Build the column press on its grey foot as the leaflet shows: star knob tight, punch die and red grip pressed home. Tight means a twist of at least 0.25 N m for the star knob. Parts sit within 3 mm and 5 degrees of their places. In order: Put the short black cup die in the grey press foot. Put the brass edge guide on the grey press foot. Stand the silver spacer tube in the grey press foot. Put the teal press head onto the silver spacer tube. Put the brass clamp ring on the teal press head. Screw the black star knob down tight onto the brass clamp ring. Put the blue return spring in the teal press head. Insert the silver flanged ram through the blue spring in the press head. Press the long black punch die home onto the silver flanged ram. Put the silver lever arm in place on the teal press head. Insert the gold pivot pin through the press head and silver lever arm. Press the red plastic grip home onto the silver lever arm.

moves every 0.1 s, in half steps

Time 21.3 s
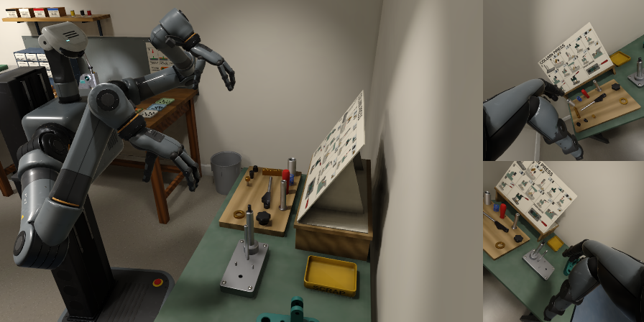C529 R450603428500600500599499487096t517487622i529606624m506607625r482607621e380627400 L470582535500600500401500513096t517513622i529394623m506393625r482393621e436589610

hold
R500496500 L500496500
R500486500e500486500 L500486500e500486500
R500472500e498472500 L500472500e500472500
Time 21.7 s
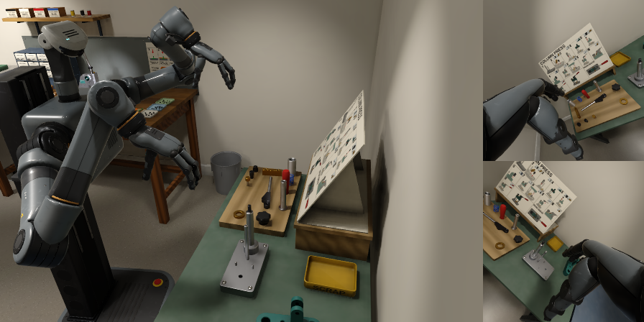C529 R450602428500600500599500487096t517487622i529606624m506607625r482607621e380625400 L470581535500600500401500513096t517513622i529394623m506393625r482393621e436588610

R498460500e498460500 L498458500e500460500
R498450500e504454499 L498450500e500454498
R500450500e506452499 L500450500e502454498
R500454500e504456499 L500454500e502456498
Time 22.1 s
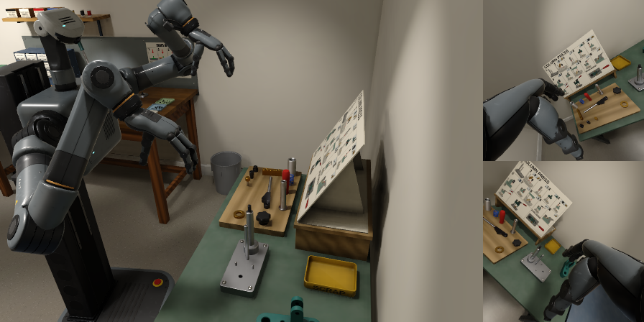C529 R450592428500600500599499487096t517487622i529606624m506607625r482607621e381616400 L470571535501600500401501513096t517513622i529394623m506393625r482393621e437579609

R500460500e500460500 L500460500e500460500
R500462500e500462500 L500462500e500462500
R500464500e498464500 L500464500e500464502
R500460500e500460500 L500460500e500460500
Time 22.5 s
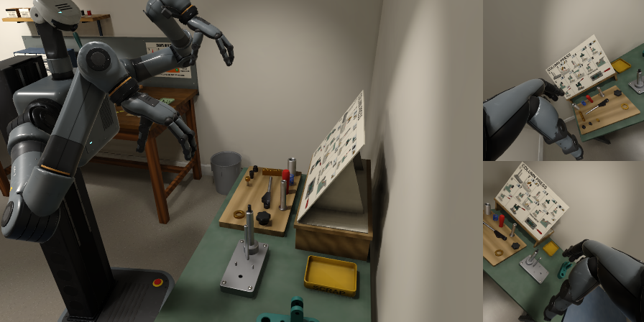C529 R450582428500600500599500487096t517487622i529606624m506607625r482607621e381607400 L470561535501600500401500513096t517513622i529394623m506393625r482393621e437570609

R500460500e500460500 L500460500e500460500
R500462500e500462500 L500462502e500462502
R500462500e500462500 L500462500e500462502
R500462502e500462500 L498462500e500462500
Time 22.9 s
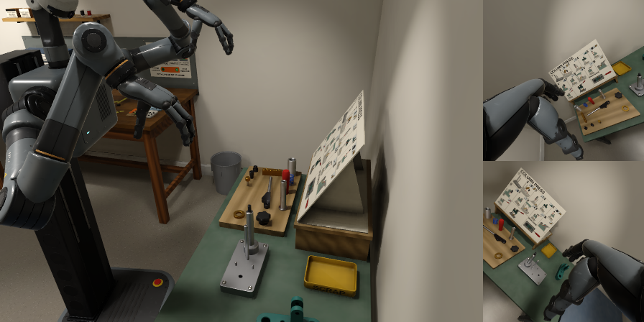C529 R450575428500600500599500487096t517487622i529606624m506607625r482607621e381599400 L470554535501600500401500513096t517513622i529394623m506393625r482393621e437561609

R498464500e498462500 L498464500e500464502
R498472500e492468502 L500472500e499466504
R500484500 L500484500e499480504
hold
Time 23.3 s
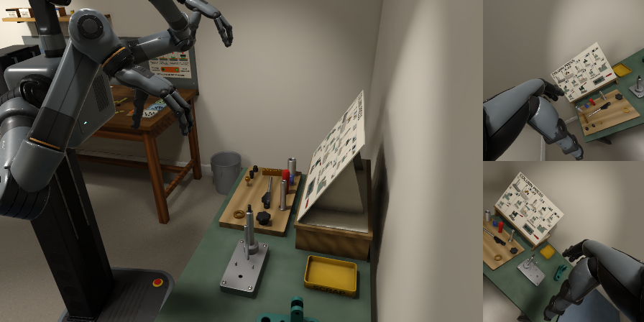C529 R450569428501600500599499487096t517487622i529606623m506607625r482607621e380592400 L469548535501600500401501513096t517513622i529394623m506393625r482393621e436555610

hold
hold
hold
hold
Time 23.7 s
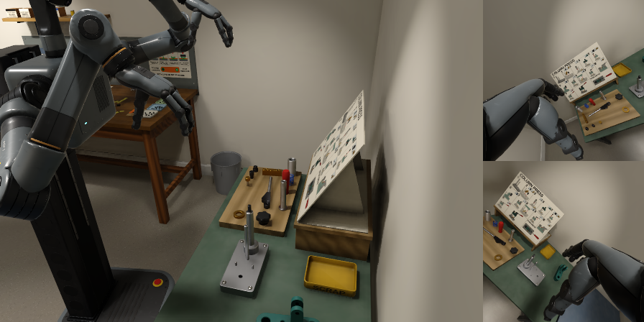C529 R450569428500600500599500487096t517487622i529606623m506607625r482607621e380592400 L470548535500600500401500513096t517513622i529394623m506393625r482393621e436555610

B500500496
B500500486
B500500470
R497500497 B500500455
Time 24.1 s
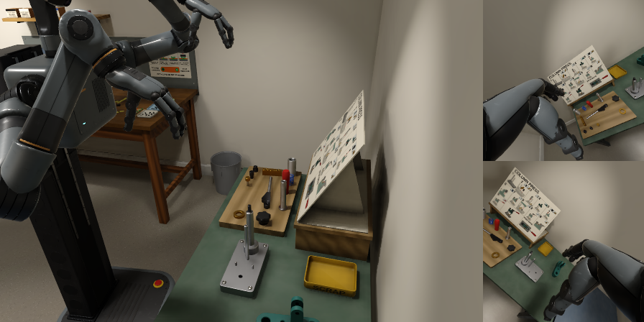C529 R445569423500600499598500481096t517487622i529606623m506607625r482607621e375592399 L470548529500600500402500518096t517513622i529394623m506393625r482393621e440555606

L498498492 B500500443
R496500495 L498498492 B500500435
B500500430
B500500427
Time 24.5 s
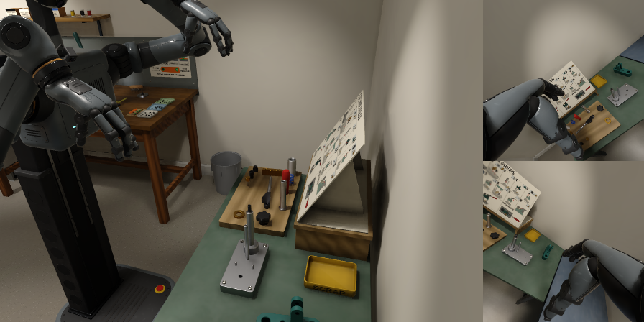C529 R423569404500600500593500462096t517487622i529606623m506607625r482607621e352592395 L469548503501600500407500537096t517513622i529394623m506393625r482393621e454555587

R498498501 B500500426
B500500428
B500500434
R500500500 B500500444
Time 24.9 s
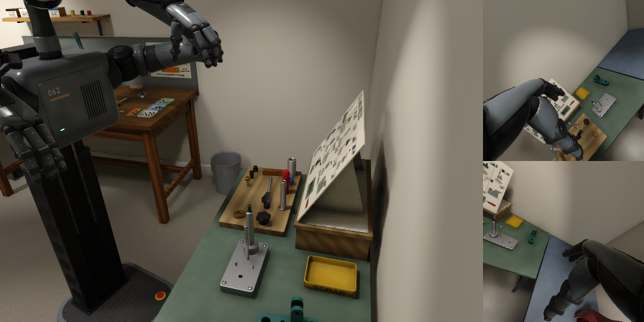C529 R399569392500600500584500446096t517487622i529606623m506607625r482607621e324592397 L463548480501600500416500554096t517513622i529394623m506393625r482393621e465555562

B500500455
R504498505 B500500468
L502500506 B500500482
R506498503 L503500506 B503500499
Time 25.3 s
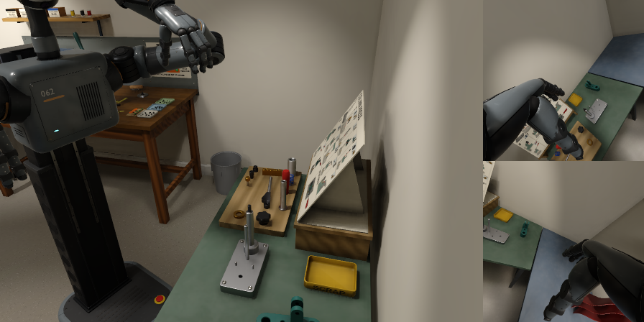C529 R385569387500600500578499437096t517487622i529606623m506607625r482607621e311592399 L458548468501600500422500562096t517513622i529394623m506393625r482393621e468555549

R504500502 B513500518
B527501537
R511504498 L514504498 B539502552
B546503560
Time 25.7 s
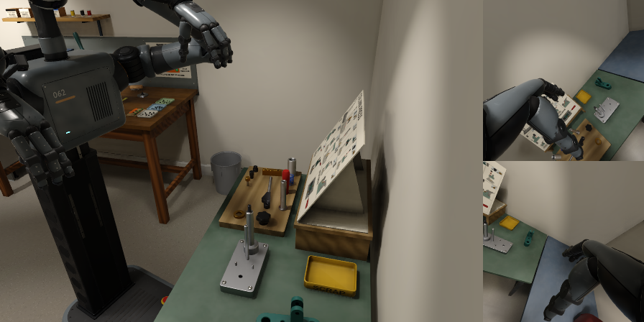C529 R411569386501600500585499447096t517487622i529606623m506607625r482607621e332592391 L473548475501600500415501553096t517513622i529394623m506393625r482393621e474555555

R514504499 L514506499 B547503560
B543502553
B532501538
B517500520
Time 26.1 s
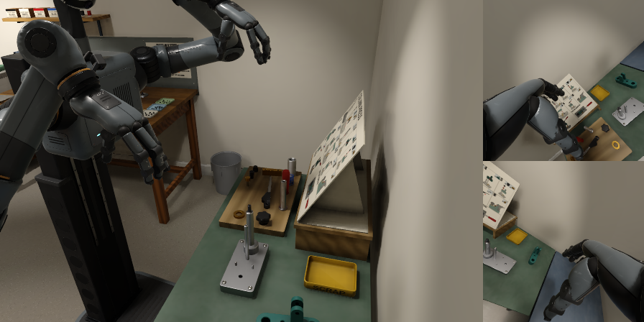C529 R446569388500600500591500460096t517487622i529606623m506607625r482607621e368592380 L495549485500600500408500540096t517513622i529394623m506393625r482393621e482555565

R484494500 L484494500
L485494497
R490498498
hold
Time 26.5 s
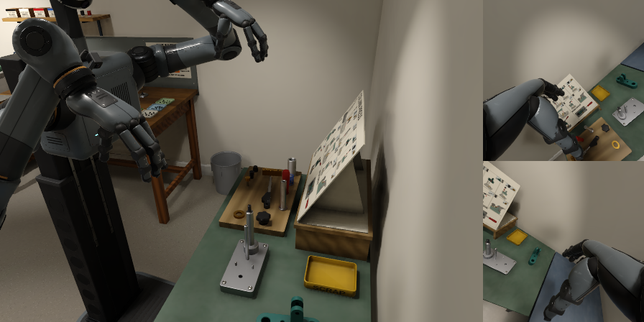C529 R444568387501600500591499459096t517487622i529606623m506607625r482607621e370592380 L492548484501600500408501540096t517513622i529394623m506393625r482393621e482555565

hold
hold
hold
hold
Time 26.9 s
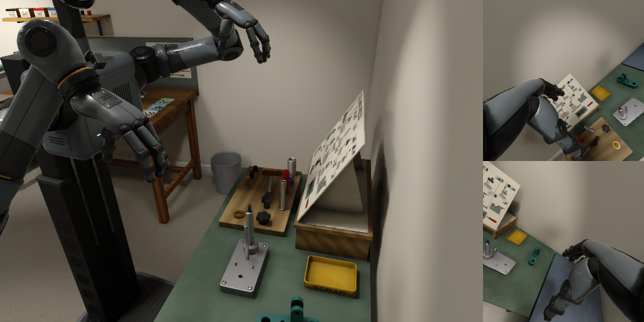C529 R445569387500600500591500460096t517487622i529606623m506607625r482607621e370592380 L494548485501600500408500540096t517513622i529394623m506393625r482393621e482555565

hold
hold
hold
Lr501511502
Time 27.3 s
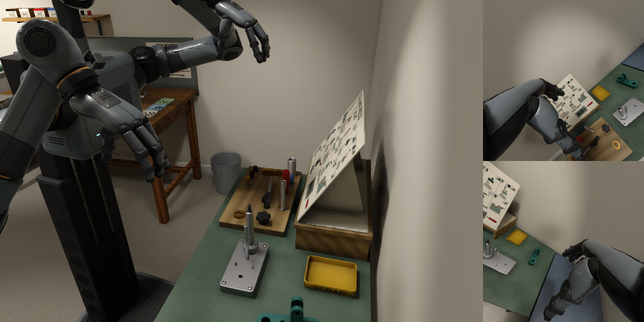C529 R445569387500600500591500460096t517487622i529606623m506607625r482607621e370592380 L493548485501600500408500540096t517513622i529394623m506393625r482393621e482555565

Lr504542495
Lr505563468
Lr504552450
Lr501524456
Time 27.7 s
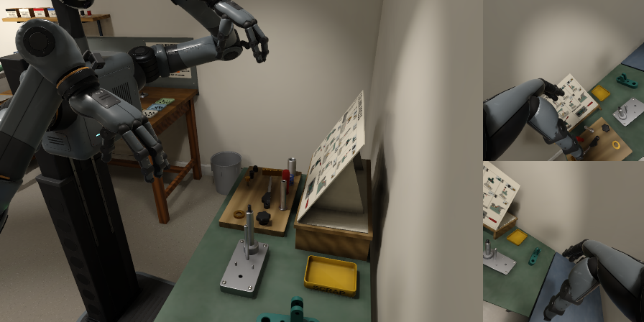C529 R445569387500600500591499460096t517487622i529606623m506607625r482607621e370592380 L493548485501600500408501540096t517513622i529394623m506393625r487459583e482555566

hold
Lr500501493
Lm500501500r500499495
L501504502500502500500t500494502i499506501m500506500
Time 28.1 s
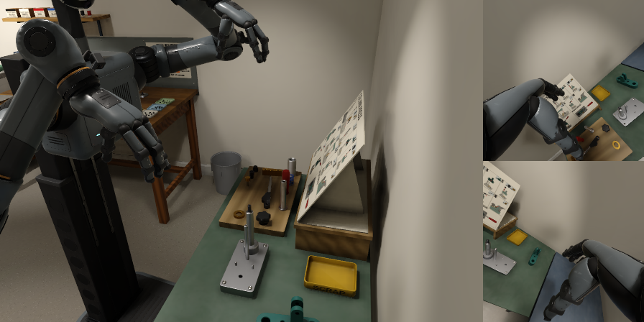C529 R445569387500600500591500460096t517487622i529606623m506607625r482607621e370592380 L493548485501600500408500540096t517513622i529394623m506393625r487461569e482555566

L503512505500506500500t500489502i499511501m500512500e495504521
L509526513499512498500t500488502i499511501m500512500e485502549
L515542519498520496500t500488500i499512500m500512500e474500573
L520558525498528496500t500491499i499512500m500512500e467514582
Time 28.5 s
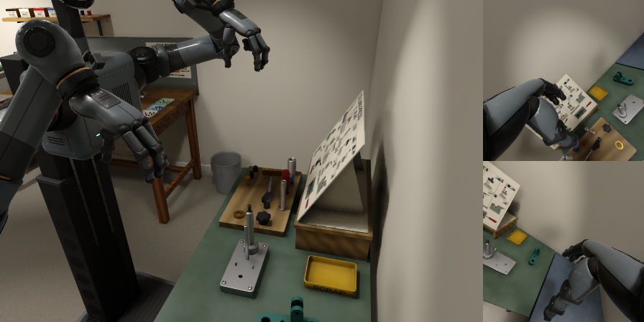C529 R445569387500600500591500460096t517487622i529606623m506607625r482607621e370592380 L496555487502600500414502551072t517498624i528410625m506409625r487459567e479555575

L525572530498534496500t500491499i499511500m500512500e463532579
L529580532498536496500t500489500i499511500m500512500e464556572
L531582531499536498500t500487500i499512500m500512500e463558563
L529582532499538498500t500488500i499506500m500505500
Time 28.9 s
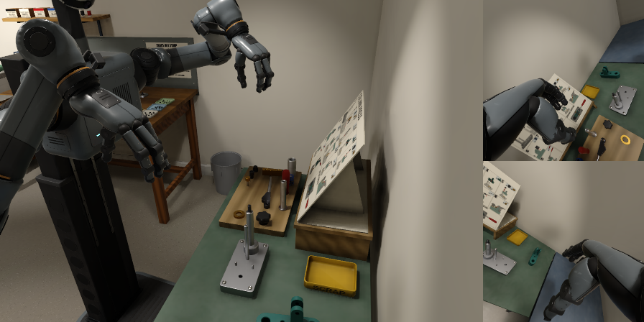C529 R445569387500600500591499460096t517487622i529606623m506607625r482607621e370592380 L501570493504600499428503570048t517487624i526422625m506422625r487459567e471565590

L527580533502538499500t500492500i499506500m500505500
L523576533503538501500t500498500i500503500m500503500
L518576533503538501500t500502500i500501500m500501500
L515574535504538503500t500494499i500504499m500504499r500500499
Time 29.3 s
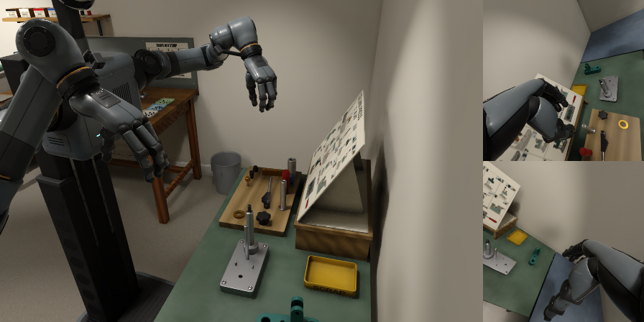C529 R445569387500600500591499460096t517487622i529606623m506607625r482607621e370592380 L505587500503600499451502587037t517481624i526428625m506427625r487459567e463573600

L513572536506538503500t500498500i500501500m500501500r500501500
L509570538506538503500t500495499i500503499m500503499r500500499
L506570540506538503500t500501500i500498500m500499500r500500501
L501570545505538502500
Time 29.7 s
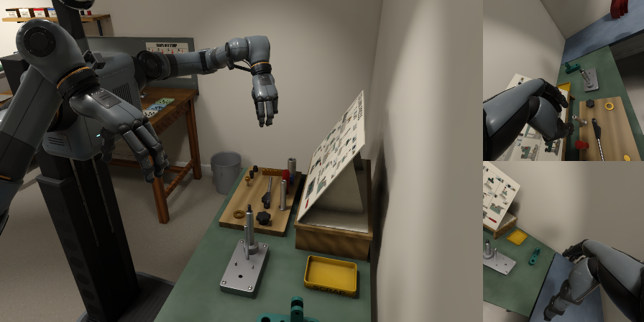C529 R445569387500600500591500460096t517487622i529606623m506607625r482607621e370592380 L507605510501600503482497598032t517477623i526429624m506429624r487460566e459578604

L499568548505540502500
L498568551505540502500
L497568554503538501500
L496568556503538501500
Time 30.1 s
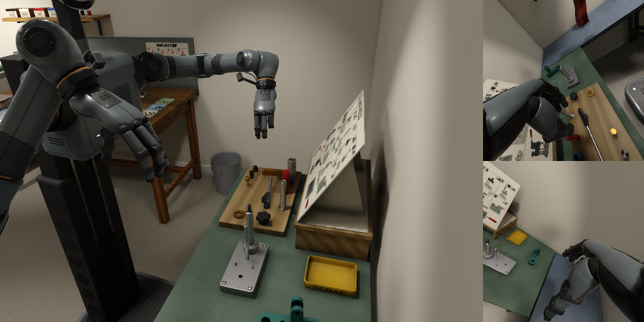C529 R445569387500600500591500460096t517487622i529606623m506607625r482607621e370592380 L507619521501600505511494599034t517478623i526428624m506428624r487460567e454582606

L493568558500540500500
L493568558500540500500e482510509
L494566560500538500500
L493566558498538501500
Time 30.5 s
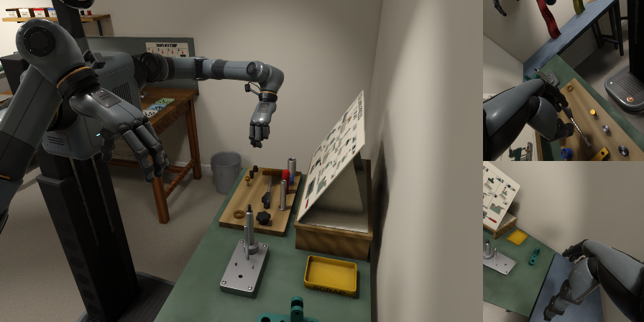C529 R445569387500600500591499460096t517487622i529606623m506607625r482607621e370592380 L506634534502600504539495592034t517478623i526428624m506428624r487460567e450585608

L490568558499538503500
L492566557499538503500
L494566556496540502500
L495568550496538502500e505510493
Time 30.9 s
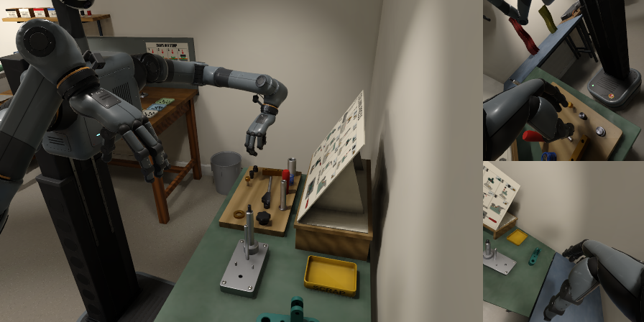C529 R445569387500600500591499460096t517487622i529606623m506607625r482607621e370592380 L504647545501600502561498579034t517478623i526428624m506428624r487460567e449590608

L495568546499536503500
L495562537499532503500
L496556527498526501500
L500540516500516500500
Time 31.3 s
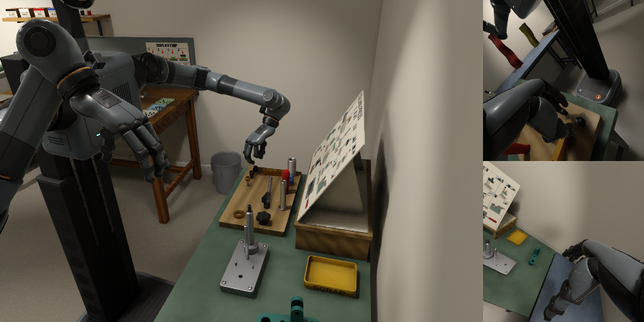C529 R445569387500600500591499460096t517487622i529606623m506607625r482607621e370592380 L503661554500600500579500561034t517478623i526428624m506428624r487460567e450594605

L499526507502508499500
L499512503502504499500
hold
L500500500500500500500
L500500500
hold
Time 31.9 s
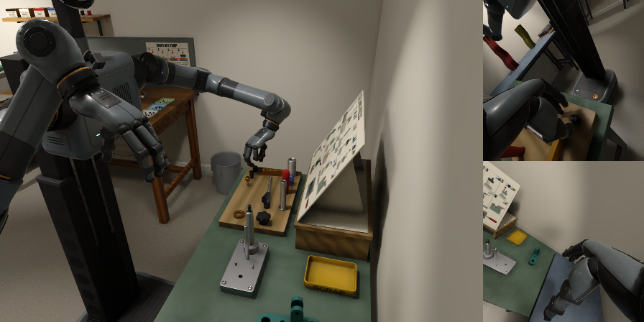C529 R445569387500600500591500460096t517487622i529606623m506607625r482607621e370592380 L503664555500600500581500559034t517478623i526428624m506428624r487460567e451596604

hold
L498504501
L497510504
L496518505
L494524506
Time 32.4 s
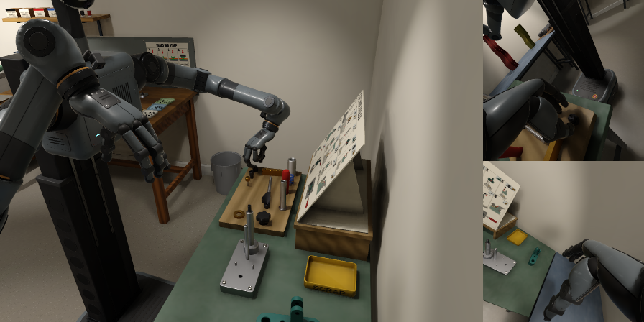C529 R445569387500600500591499460096t517487622i529606623m506607625r482607621e370592380 L503666555500600500581500559034t517478623i526428624m506428624r487460567e450596604

L496528505
L497528504t500499500i500502500m500502500
L499522503t500496500i500504500m500504500
L500514500
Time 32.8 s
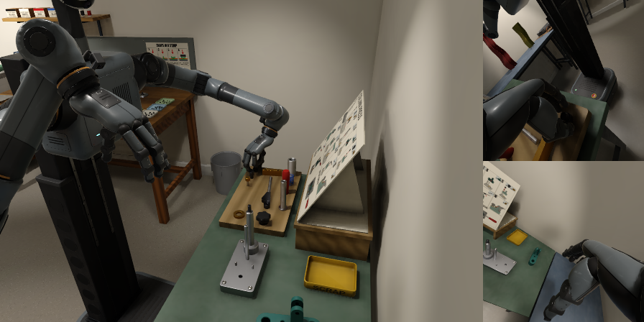C529 R445569387500600500591499460096t517487622i529606623m506607625r482607621e370592380 L502672556500600500580500559031t517477623i526430624m506430624r487460567e450599603

L500506500i500504500m500504500
Lt500497500i500504500m500504500
Li500504500m500504500
Lt500497500i500504500m500504500
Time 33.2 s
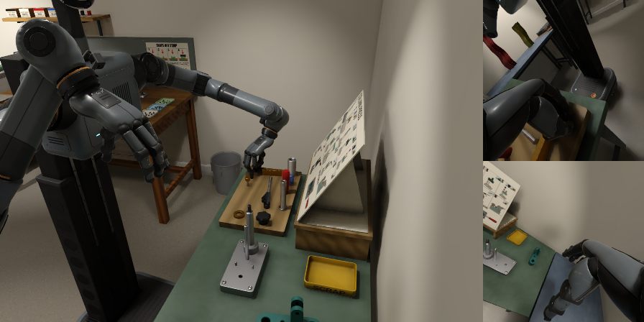C529 R445569387500600500591499460096t517487622i529606623m506607625r482607621e370592380 L502672556500600500581500559023t517474623i525434624m506434624r487460567e450599603

Lt500497500i500504500m500504500
Lt500497500i500504500m500504500
Lt500499500i500504500m500504500
Lt500502500i500504500m500504500
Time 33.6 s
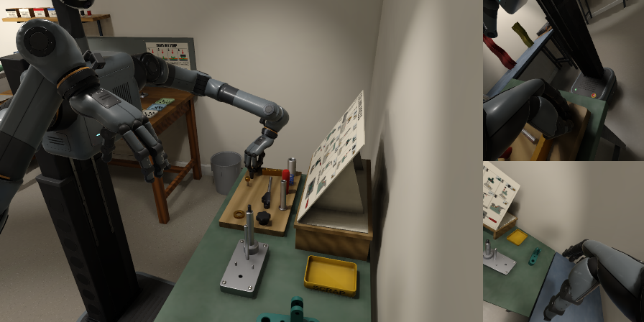C529 R445569387500600500591500460096t517487622i529606623m506607625r482607621e370592380 L502672556500600500581500559016t517472623i525439625m506439624r487460567e450599603

Lt500499500i500501500m500499500
L500494500t500493499i500501499m500501499r500500499
L500482500t501487497i500503498m500502498r500500497
L501462493501496502500m500505498
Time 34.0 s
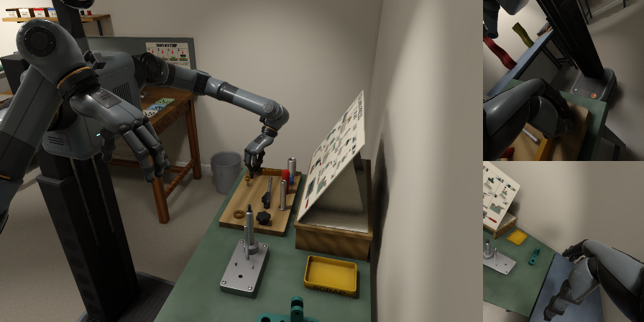C529 R445569387500600500591500460096t517487622i529606623m506607625r482607621e370592380 L502670556500600501580500560014t517470623i525440624m506439624r487460565e450598604

L499442485501490502500t501493498m500504498r500500497
L499424469502482504500t500493498m500505498r500500497
L497414452503476505500i500505499r500500497e507468510
L498412437504474507500t501491498r500500497
